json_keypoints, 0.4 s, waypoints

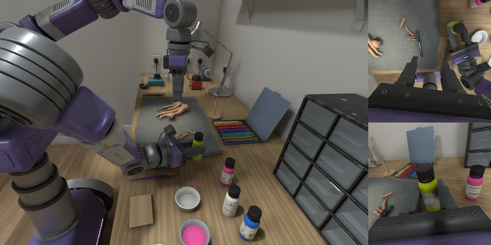R 606 -109 92, 91 38 -17, 38 -92 0, 34. L 547 -19 249, 0 0 -100, -22 -97 0, 49. Camera 471 -567 464, 16 85 -51, 99 -16 4
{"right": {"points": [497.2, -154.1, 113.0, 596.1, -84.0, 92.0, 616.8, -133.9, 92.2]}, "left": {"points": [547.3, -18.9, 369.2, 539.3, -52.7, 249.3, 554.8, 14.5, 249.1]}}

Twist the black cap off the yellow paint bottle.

{"right": {"points": [454.2, -133.5, 125.7, 553.7, -68.6, 106.0, 563.7, -87.3, 106.0]}, "left": {"points": [554.2, -73.4, 318.7, 538.4, -104.1, 198.7, 570.6, -43.0, 198.7]}}
